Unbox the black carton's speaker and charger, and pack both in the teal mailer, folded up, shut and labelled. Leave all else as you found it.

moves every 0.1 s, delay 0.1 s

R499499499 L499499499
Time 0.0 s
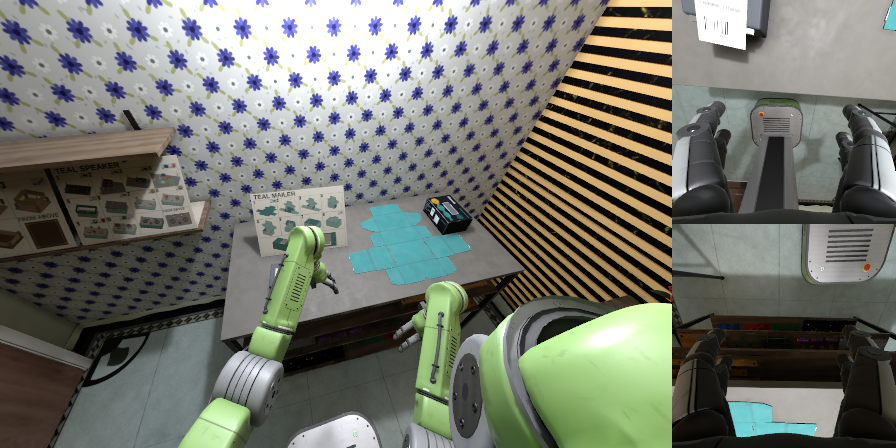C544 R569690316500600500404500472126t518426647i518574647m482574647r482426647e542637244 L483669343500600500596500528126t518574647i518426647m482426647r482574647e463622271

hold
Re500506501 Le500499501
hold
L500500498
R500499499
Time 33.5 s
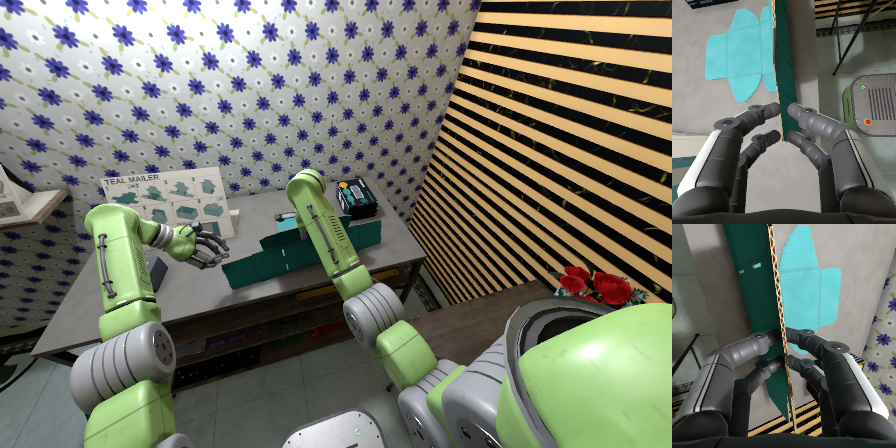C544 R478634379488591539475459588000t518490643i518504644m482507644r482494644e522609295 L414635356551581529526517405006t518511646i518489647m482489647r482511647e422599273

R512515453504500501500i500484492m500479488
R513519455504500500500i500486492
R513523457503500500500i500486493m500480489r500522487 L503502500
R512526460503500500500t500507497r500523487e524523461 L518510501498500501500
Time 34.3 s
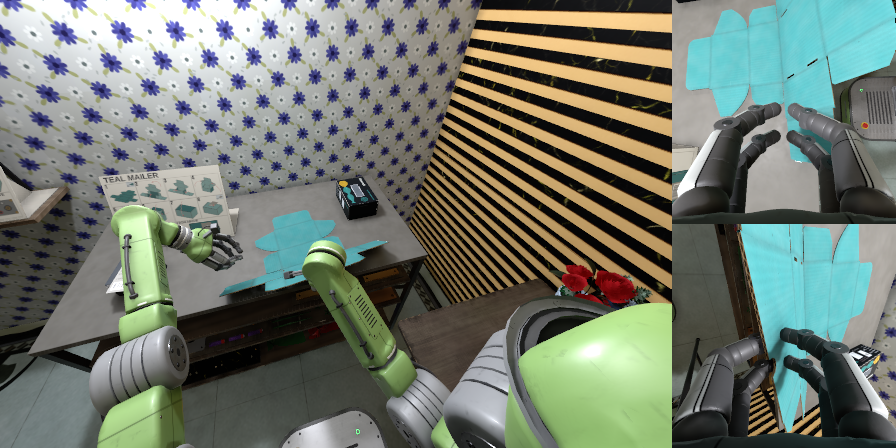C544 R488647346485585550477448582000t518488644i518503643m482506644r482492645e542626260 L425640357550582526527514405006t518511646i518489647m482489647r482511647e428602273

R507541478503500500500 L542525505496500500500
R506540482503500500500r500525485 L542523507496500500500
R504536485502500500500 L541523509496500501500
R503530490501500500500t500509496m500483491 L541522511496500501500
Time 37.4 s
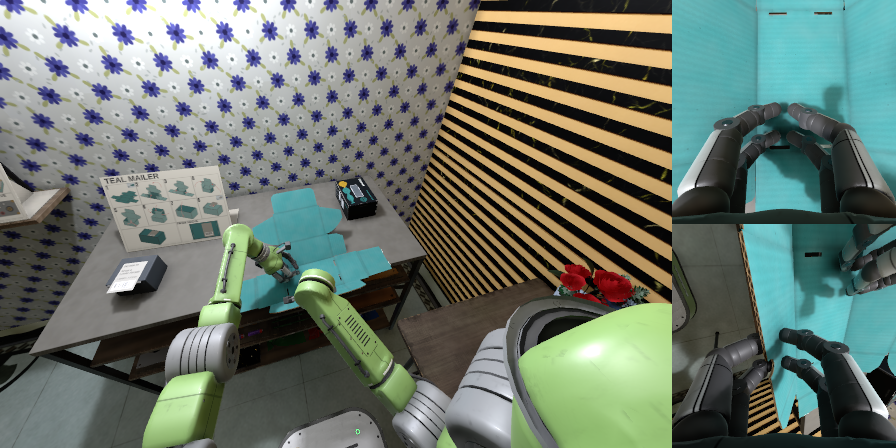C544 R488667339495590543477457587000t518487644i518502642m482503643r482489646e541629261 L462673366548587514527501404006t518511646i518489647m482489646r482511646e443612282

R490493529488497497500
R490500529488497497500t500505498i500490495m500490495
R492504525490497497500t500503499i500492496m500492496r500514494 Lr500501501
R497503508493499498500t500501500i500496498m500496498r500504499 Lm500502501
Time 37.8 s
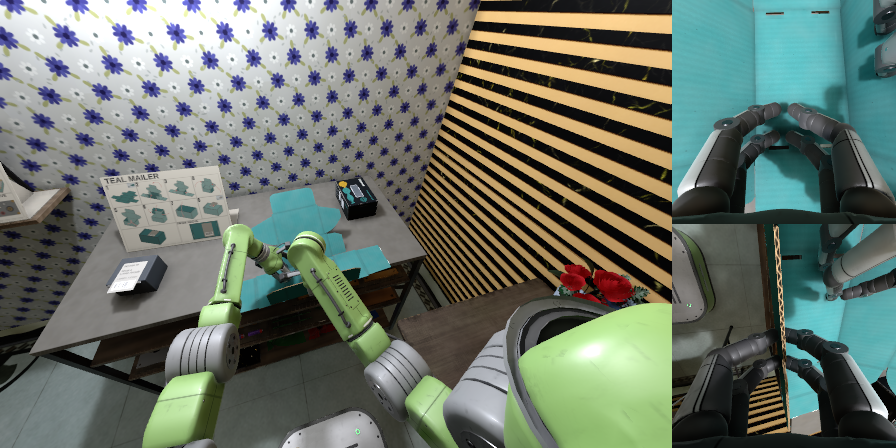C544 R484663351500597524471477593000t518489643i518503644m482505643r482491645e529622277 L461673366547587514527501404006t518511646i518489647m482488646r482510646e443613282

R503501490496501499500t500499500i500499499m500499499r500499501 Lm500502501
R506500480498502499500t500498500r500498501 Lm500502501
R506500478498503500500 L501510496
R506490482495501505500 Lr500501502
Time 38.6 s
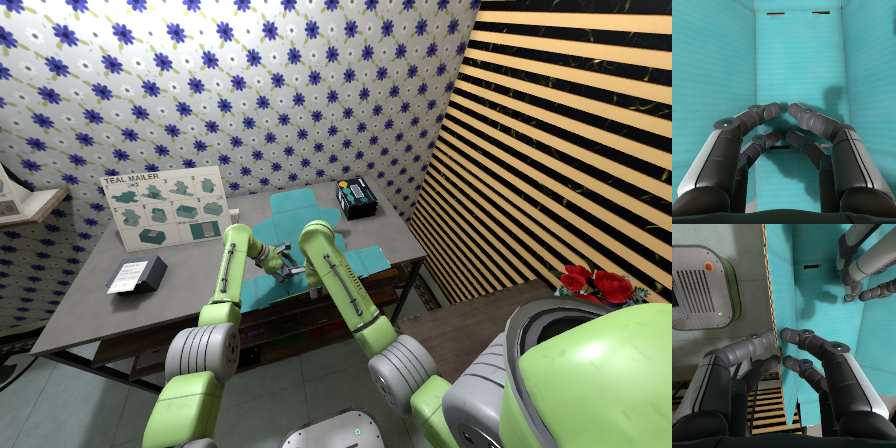C544 R487658342490599507473491596002t518485644i518503643m482506643r482488646e533618276 L462674366548587514527501404006t518511646i518489647m482489647r482511647e443613281

R526490515496506518500i500503501m500502501r500499500
R531496520498508518500t500499502i500509502m500508502r500496501
R532497519499508517500i500511503m500509503r500495501 L503508496m500501500r500501501
R532499516499508516500t500498502m500508502 L513497496499500501500
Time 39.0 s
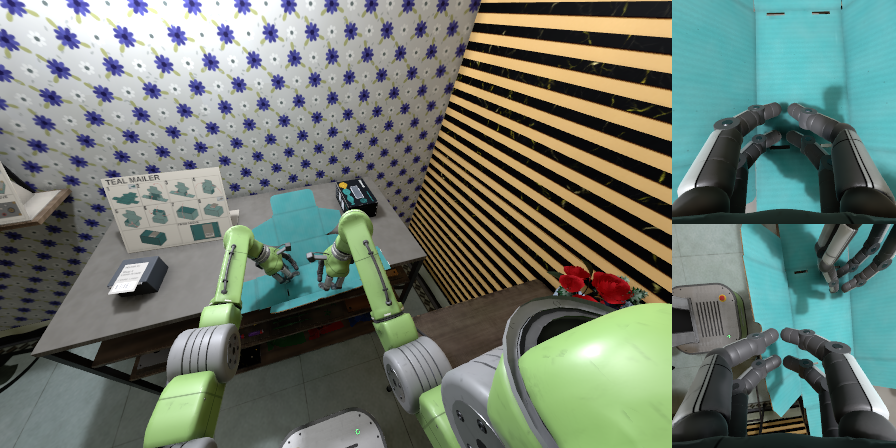C544 R494653345469595501480492598001t518487644i518504643m482506643r482489646e539617276 L462675366548587514527501404006t518511646i518489647m482489647r482511647e443614282

R531500512499508515500i500506502m500505502 L525487496498500502500
R531500509499507515500 L537485500499500503500
R531500507500507515500t501499501 L545491503499500503500m500499500r500500499
R532502506499508514500m500501500 L548500504499500503500
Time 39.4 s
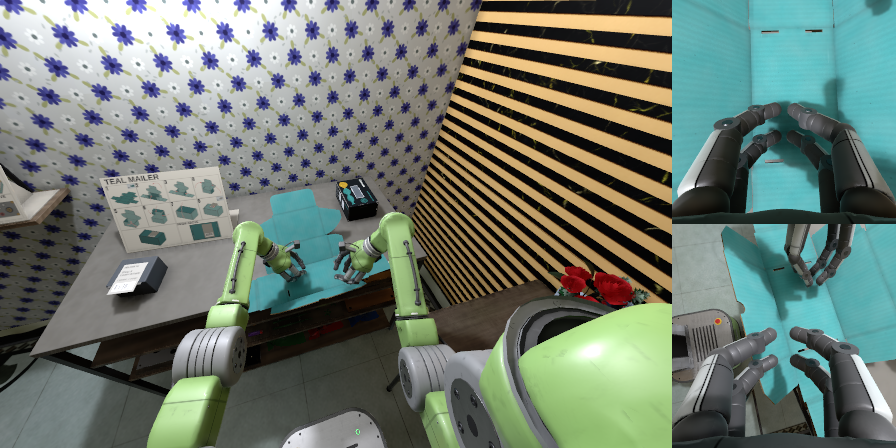C544 R508653351445584505495491599014t518485646i518515646m482515646r482484646e546619273 L471671365545589512527500404006t518511646i518489647m482490647r482511648e448612279

R531503506499508514500 L544505505499500503500
R530505506499507515500 L528510503
R530507504499507515500e511508502 L511513501500500501500
R529510502499507514500 L501514499
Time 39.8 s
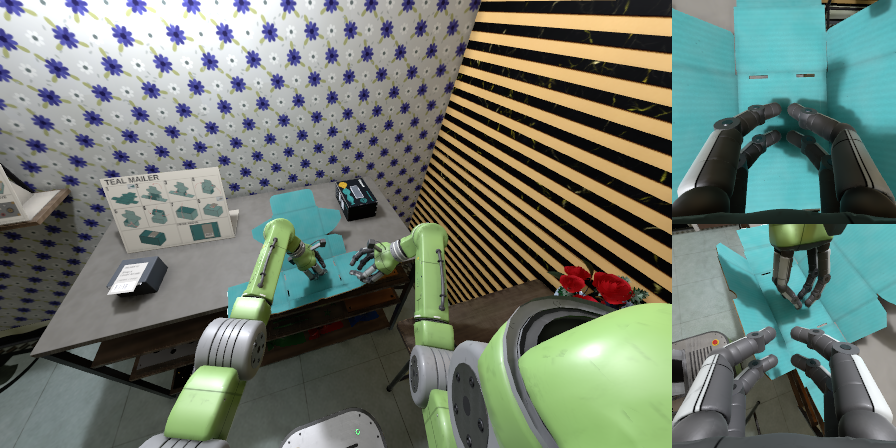C544 R519653354431572510506492600015t519484647i518515647m482516646r482484646e550620273 L487673367541591511527499404006t518511646i518489647m482489647r482511646e455611283

R529511501499508514500 L499511498
R530514500499508515500 L499512497
R529517500499508515500 Lr500499501
R519512501500505510500 L499512497499500500500m500498501
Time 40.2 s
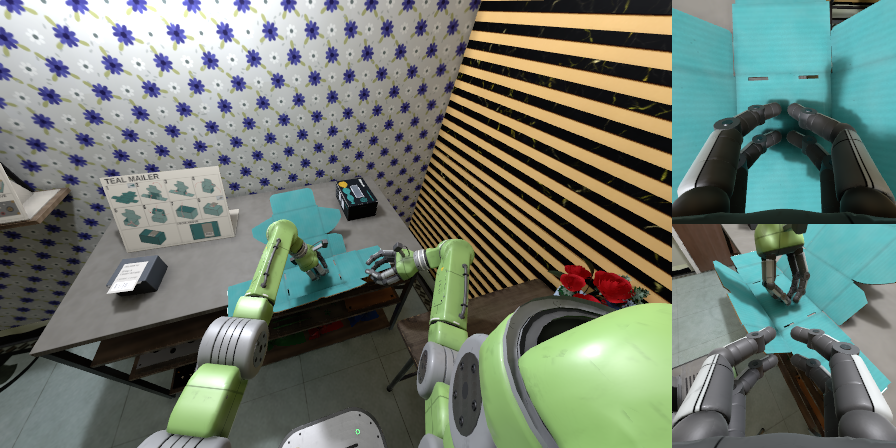C544 R533657357417553518519497598015t519484647i518515647m482516646r482484646e554622275 L488674368541591512527500404006t518511646i518489647m482490646r482512646e456611285

R506505501500502504500
Lm500498502r500499502
hold
Lm500497502
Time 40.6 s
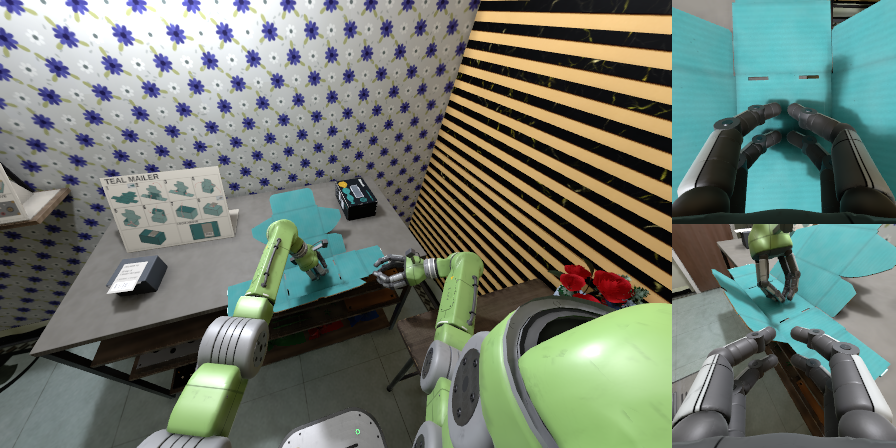C544 R538660357413545522524500597015t519484647i518515647m482516646r482484646e556624276 L488674368540591512528500404006t518511646i518489647m482490646r482512646e456611285

Lm500497502r500499502
R499501501
Lr500499502
Lm500496502
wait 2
Rt500495501i500505501m500505501r500495501
Rt500474504i500527504m500527504r500473504
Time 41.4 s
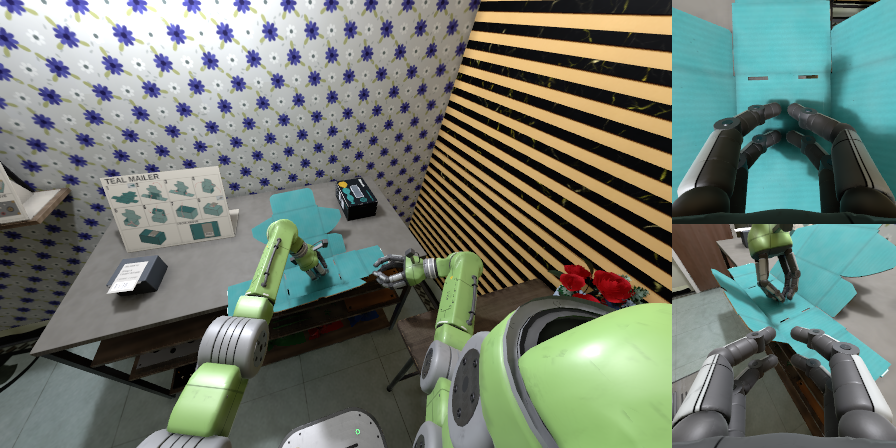C544 R538660357413545522524500597015t519484647i518515647m482516646r482484646e556624276 L488674368540591512528500404006t518511646i518489647m482490646r482511646e456611285

Rt500444499i500558499m500558499r500442499 Lm500496502
Rt500433488i500574486m500575485r500425485
Rt500441477i500563478m500563478r500437478
Rt500465479m500537480r500463480
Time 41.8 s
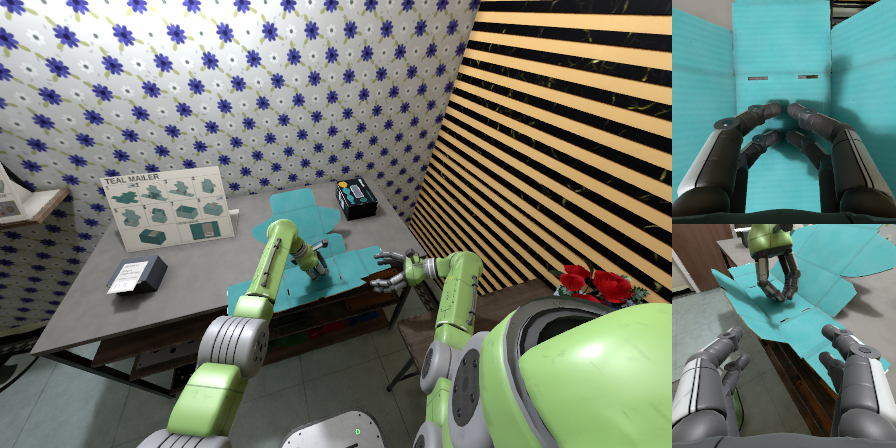C544 R538660357413545522524500597090t519446650i518552651m482552651r482448651e556624276 L488674368540591512528500404006t518511646i518489647m482490646r482511646e456611285

Rt500485488i500516488 Lm500495502
Lr500500502
Rt499494494
Rt499498497
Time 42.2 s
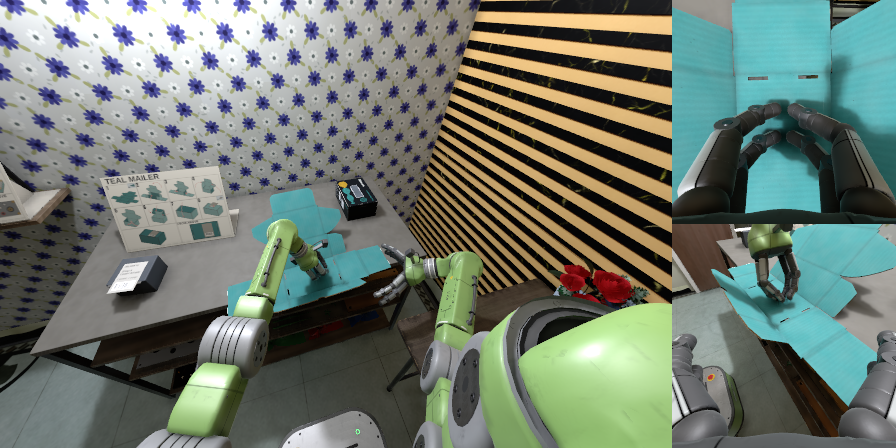C544 R538660357413545522524500597126t519401630i518601629m482602629r482398629e556624276 L488674368540591512528500404006t518511646i518489647m482490646r482511646e456611285

hold
R496507504500499499500
R490519510500498499500
R485527514500497499500 Lr500501502
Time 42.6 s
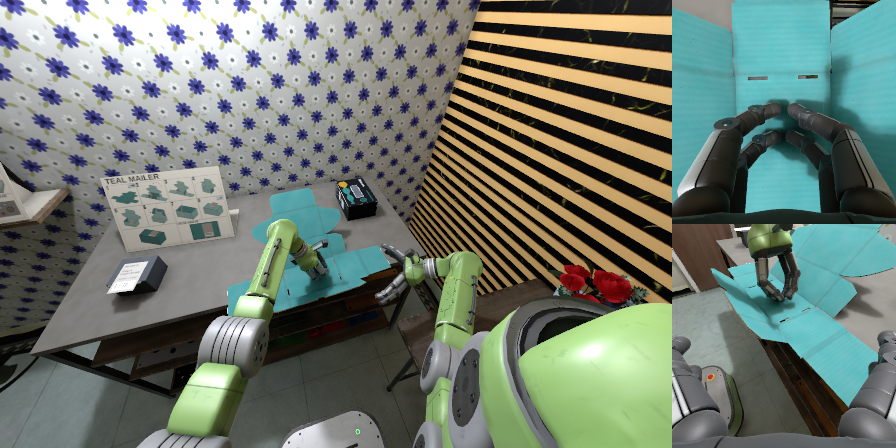C544 R538660357413545522524500597126t518400627i518601629m482602629r482398629e556624276 L488674368540591512528500404006t518511646i518489647m482489646r482510647e456611285

R483529516501496498500 Lm500495502
R479525516501496498500
R474519516501497498500
R471511515500497498500 L498512498
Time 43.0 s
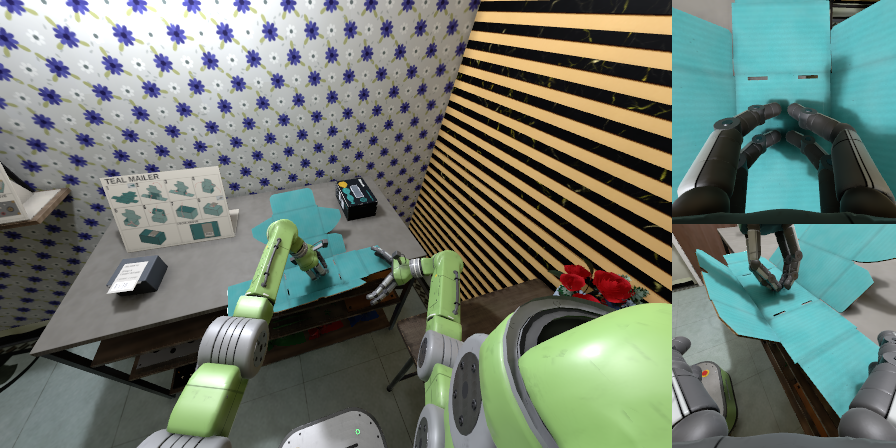C544 R530672363413547516518499598126t518400627i518601629m482602629r482398629e557627283 L488674368540591512528500404006t518511646i518489647m482489646r482510647e456611285

R471504515498498497500 Lr500502502
R476497515494498496500
R484493517489498495500 Lm500494503
R489492521488498494500
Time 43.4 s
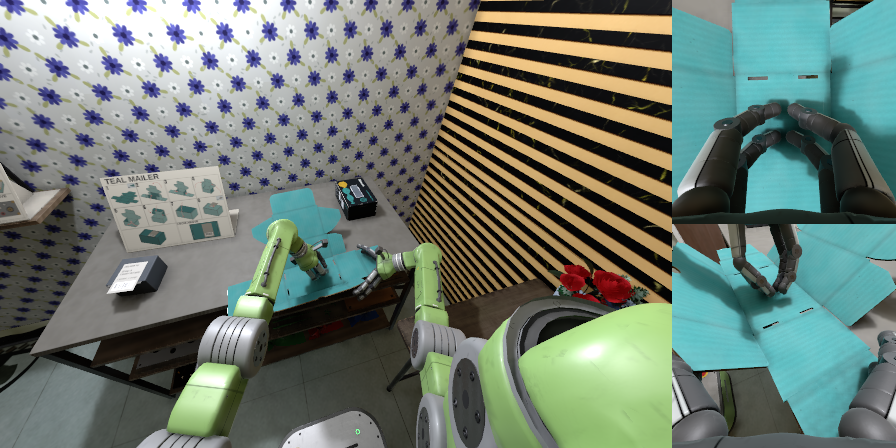C544 R519674369414550511514502599126t518400627i518601629m482602629r482398629e554626290 L488674368540591511528500404006t518511646i518489647m482489646r482511647e456611285

R489494524491497492500t501499500
R489496524494496492500t501499499
R489498521497494493500t501499499
R490501517498492493500
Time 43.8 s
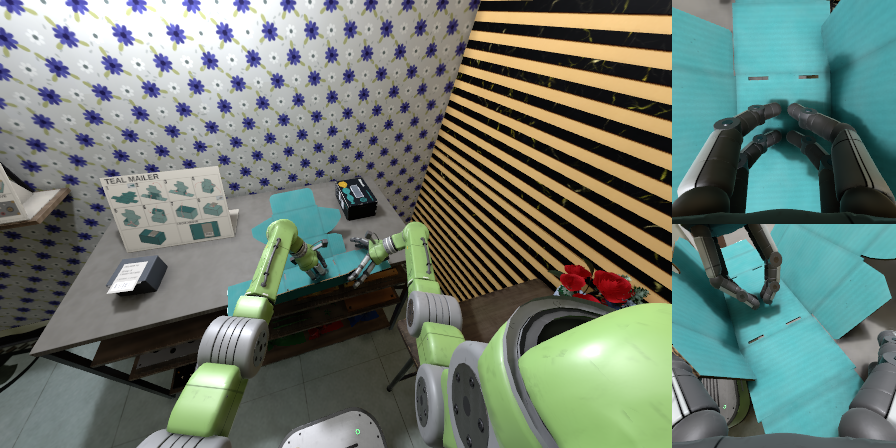C544 R515672378419559499509514599126t519399627i518601629m482602629r482398629e554619304 L488674368540591512528500404006t518511646i518489647m482490647r482511647e456611285

R492502514499491493500 Lm500493503
R491501510499490495500t500498499
R489501505500490498500 Lm500492503
R488500501500490500500
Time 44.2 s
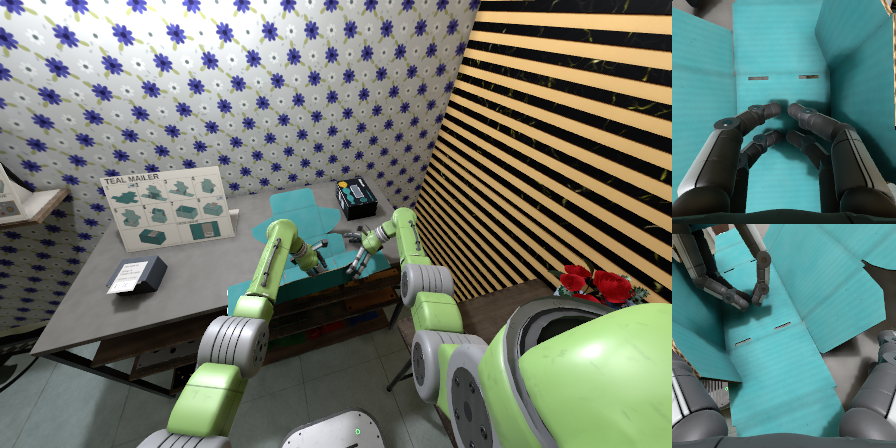C544 R512672383425565487497516599126t519399627i518601629m482602629r482398629e552611318 L488674368540591512528500404006t518511646i518489647m482490647r482511647e456611285

R488500499500490501500
R486500498500491504500t499500500i500501499 Lm500491502
R484499495499493507500
R485499492499496508500t500501500m500494504r500506504 L501512496r500503502
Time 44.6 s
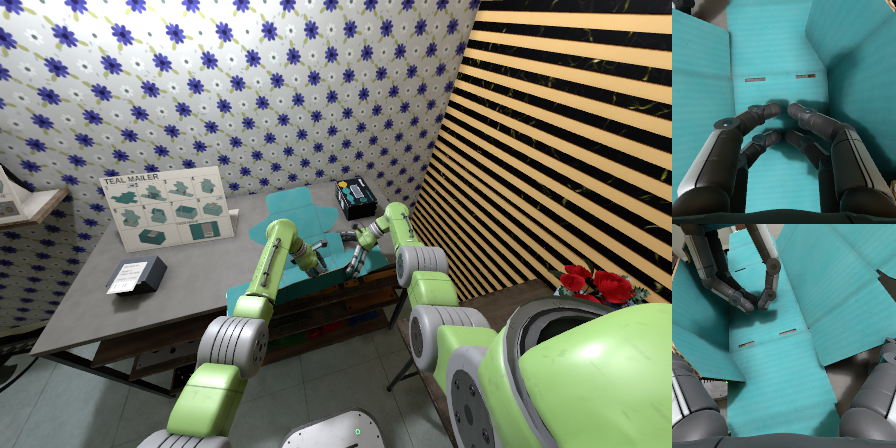C544 R508672383425563477483515597126t519398627i518603628m482602629r482398629e550606325 L487674368539591512528500404006t518511646i518489647m482489646r482510646e455611284

R488500490499498506500i500499501m500488508r500512508 Lm500493503
R491501489500498504500m500487508r500513508e498518489 Lr500505502e500503500
R495499491501500502500t500502502i500496503m500499501r500500501 Lr500506503
R498500491502501501500t500504503i500492506m500500501r500500501 Lm500494504r500507503
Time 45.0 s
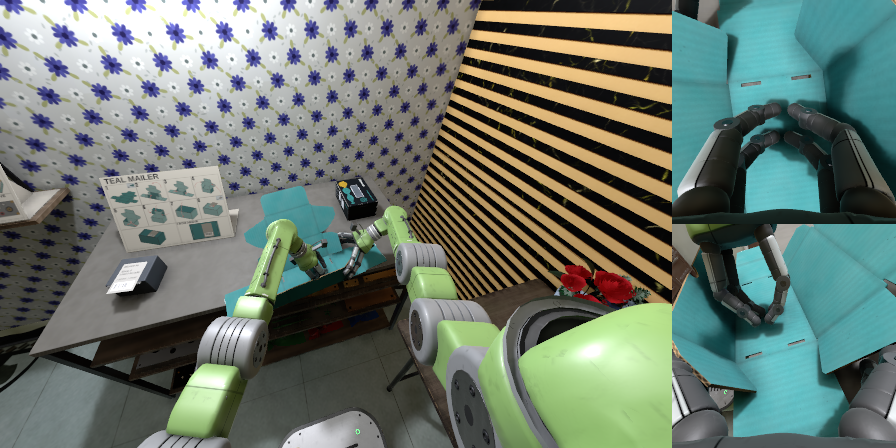C544 R504671380420555474479514597126t518399627i518603628m482593635r482407635e550607325 L487674368539591512528501404006t518511646i518489647m482488646r482508646e456611284

R499500492502502500500i500493506
R498500492502502500500t500507505i500492505m500495502r500505502 Lr500507503
R498500492502502500500i500495504 Lr500508503
R499500493502500500500m500497501r500503501
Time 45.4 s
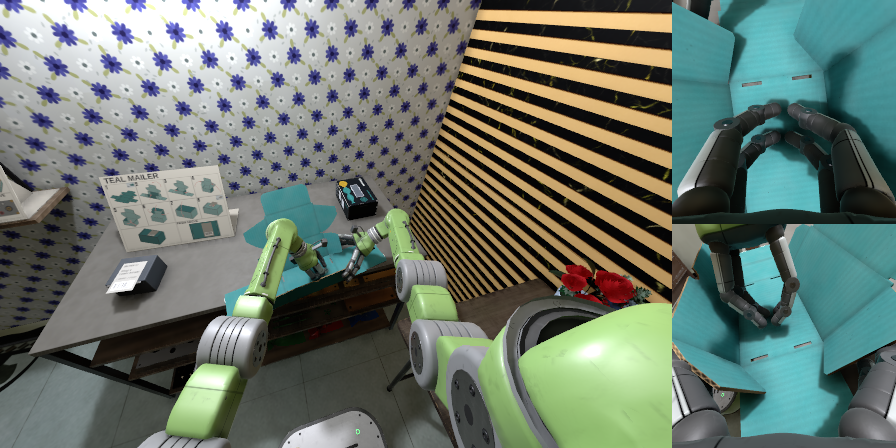C544 R504670378419555478481511597126t518403630i518598632m482592636r482408636e550613318 L487673368539591512528501404006t518511646i518489647m482489646r482509646e456610284

R500500495503497499500t500506504i500493503m500495502r500505502
R500500496504496498500i500493504r500505502 Lr500508503
R500501496503495497500t500504503 Lm500493504r500509504
R501501495503495497500t500504503i500495502m500496502r500504502
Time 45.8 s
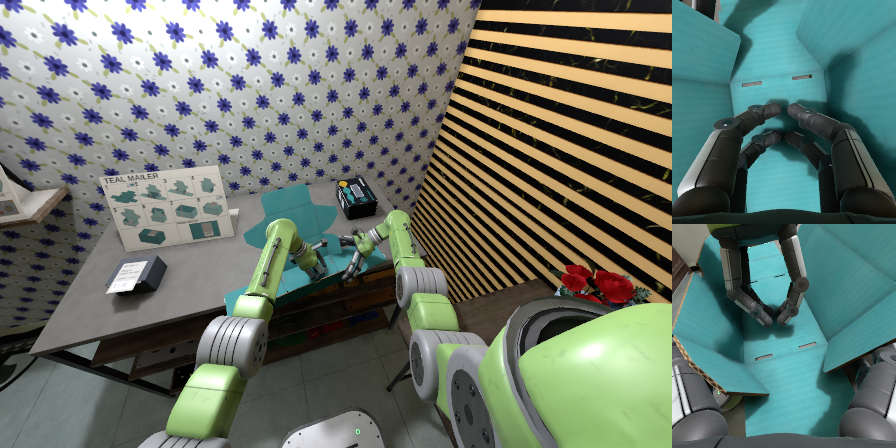C544 R504670376420556478479508597126t518408633i518593635m482587638r482412638e550614315 L487673368539591512528501404006t518511646i518489647m482489646r482509646e456610284

R501501496504495497500 Lr500509504
R501502496504495497500i500495502 Lr500510504
R501501496503495498500m500498501r500502501
R500501496502496498500t500501501i500495503m500498501r500502501
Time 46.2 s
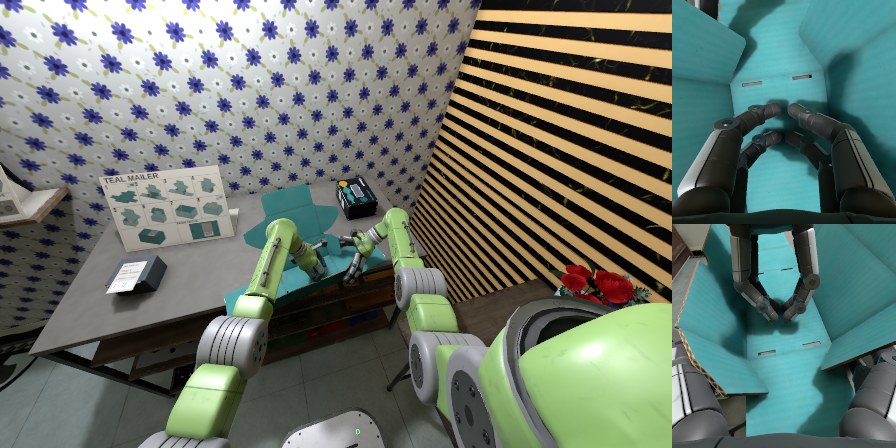C544 R505670374424561475472504596126t518412636i518589636m482583640r482417640e549614315 L487673368539591512528501404006t518511646i518489647m482489646r482510646e456610284

R499501497502498499500i500494504
R499501498502498499500t500501501 Lm500492504r500511504
R499501498i500493504m500499501r500502501
R499501498501498499500t500502501i500493504m500498501
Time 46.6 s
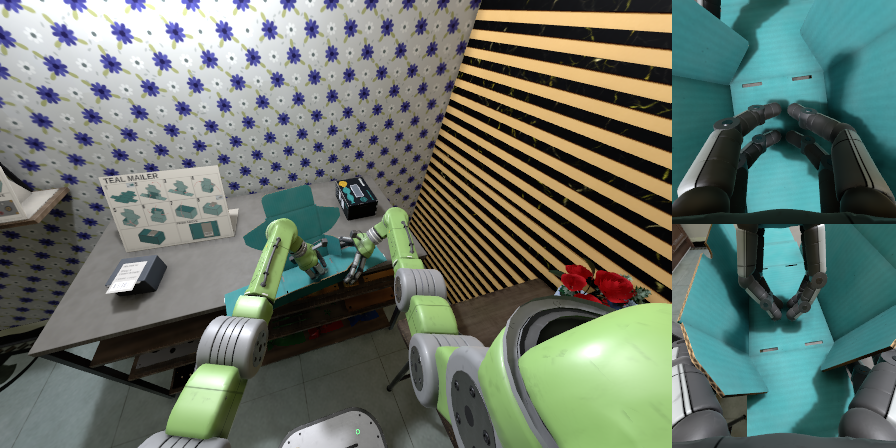C544 R506671374426562475469502595126t518413637i518589636m482581641r482418641e549614314 L487673368539591512528501404006t518511646i518489647m482489647r482510646e456610284

R498502498501498499500i500493504
R498502498502498499500i500493504
Rt500501501i500493504m500499501r500501501 Lr500511504
R499501497501499499500
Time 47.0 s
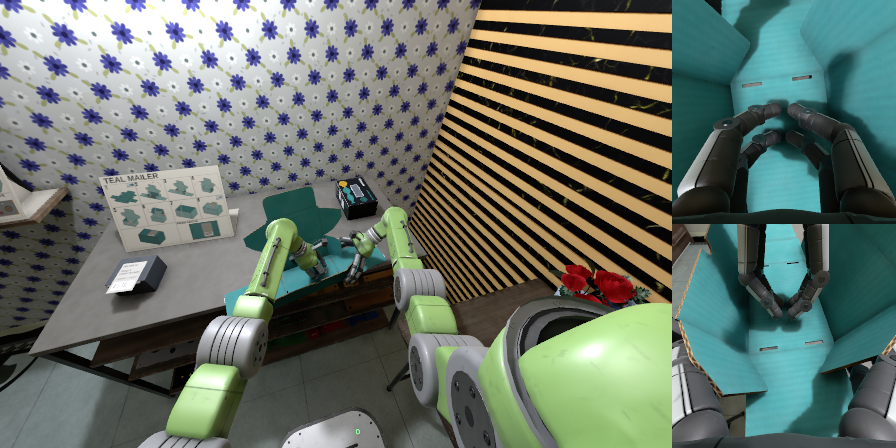C544 R506671374427564475468500595126t518414638i518588637m482580641r482420641e548615314 L487673368539591512527501404006t518511646i518489647m482490647r482510646e456610284

Ri500493504
Rt500501501i500492504m500498501r500502501 Lm500491504
Rt500502501
Ri500492504
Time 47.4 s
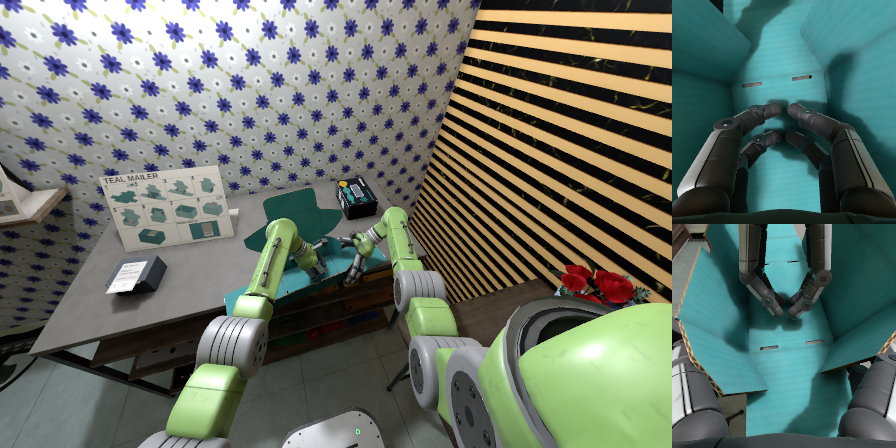C544 R506671374427564475468500595126t518414638i518587638m482579642r482421642e548615314 L487673368539591512527501404006t518511646i518489647m482490647r482510646e456610284

Rt500501501
Ri500493504 Lr500512504
hold
hold
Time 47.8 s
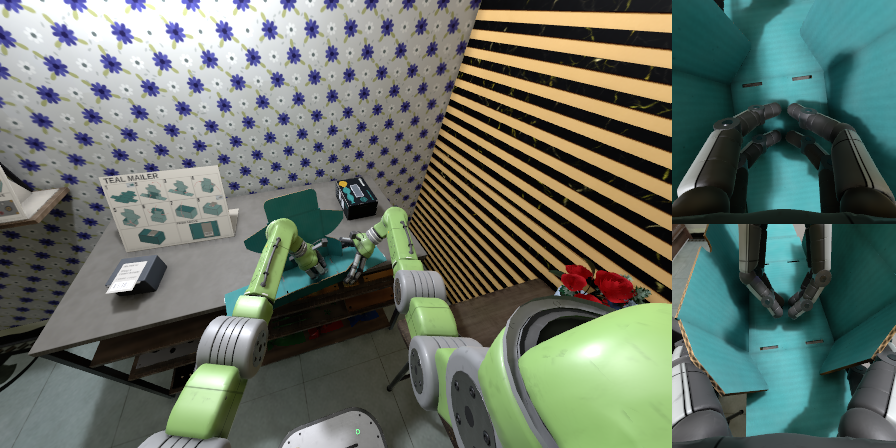C544 R506671374427564475468500595126t518415639i518585639m482578643r482422643e548615314 L487673368539591512527501404006t518511646i518489647m482490647r482510646e456610284

hold
Lm500490503
Rt500505503i500488506m500494503r500506503
hold
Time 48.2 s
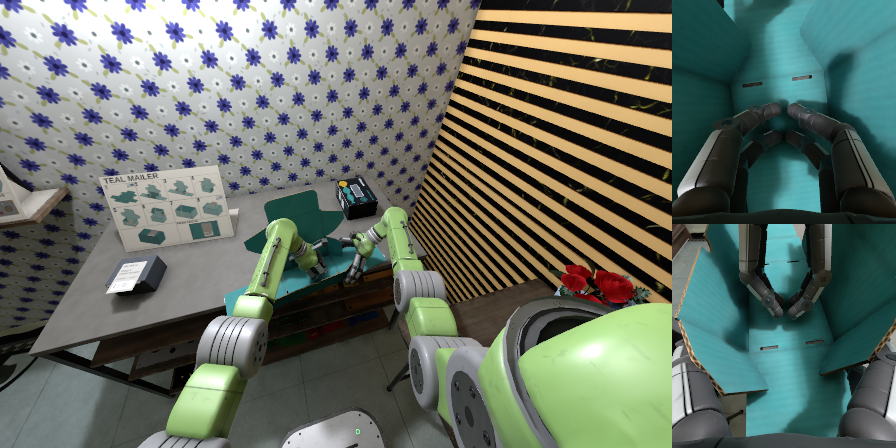C544 R506671374427564475468500595126t518415639i518585639m482578643r482422643e548615314 L487673368539591512527501404006t518511646i518489647m482490647r482510646e456610284

R498501499t500502501i500495503m500498501r500502501 Lm500490504r500513504
R497502501t500497498i500503498m500504498r500496498
R498503502t500495497i500506497m500506498r500494497
R498503502t500495497i500506496m500506498r500494497
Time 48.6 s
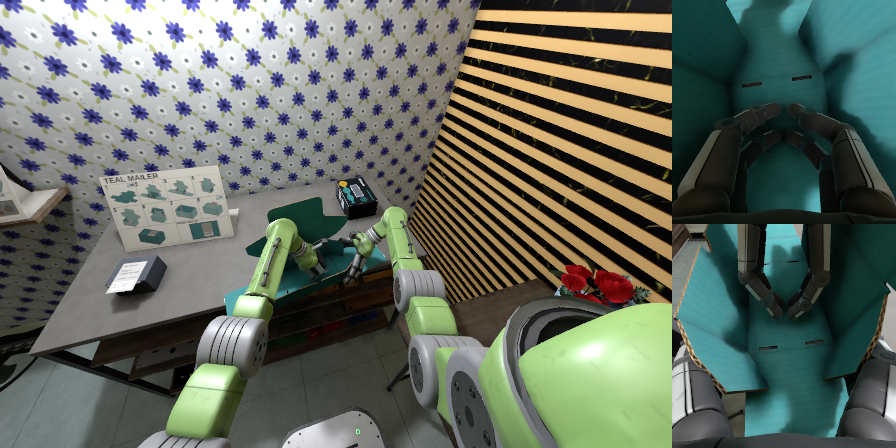C544 R506671374428564475467500595126t518418641i518581642m482574645r482425644e548615314 L488673368540591512527501404006t518511646i518489647m482489646r482510646e456610284

R499504502t500496498i500505497m500504499r500495497 Lr500514505
R499505502t500497497i500504497m500504499r500496497
R499507501t500495495i500508495m500506497r500493495 L501511495
R499508500t500495496i500509494m500508495r500493496 L501509495
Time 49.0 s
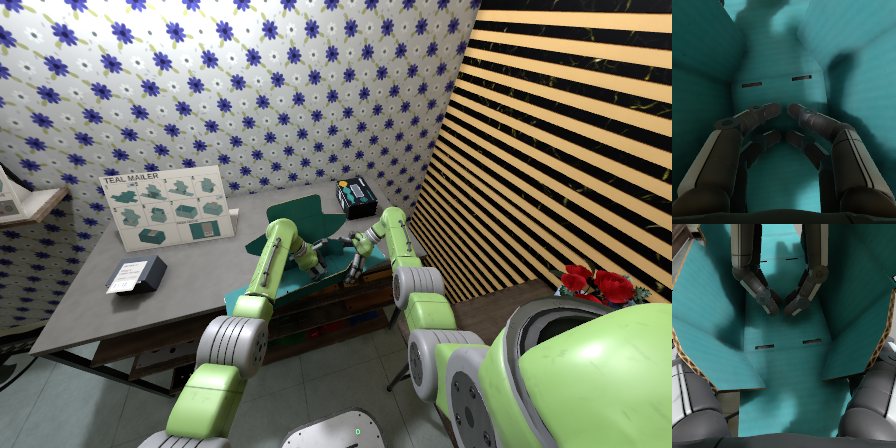C544 R505673375428564475467500594126t518411637i518588637m482581642r482419641e548614316 L488673368540591512527501404006t518511646i518489647m482489646r482510646e456610284

R500507498t500502502i500498501m500495502r500497499 L501508495
R501503496500501500500t500509507i500488507m500487506r500505504 Lr500514505
R502502494500502500500
R503502492t500505503m500486506
